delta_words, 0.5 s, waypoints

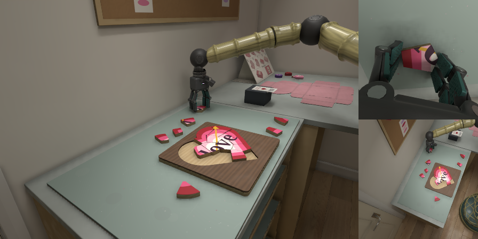R 87 382 1042, 0 100 0, -85 0 -52, 66. Camera 417, -2 40 92, 100 4 0

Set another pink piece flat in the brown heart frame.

R up 20 near 5 cw 2 close 10
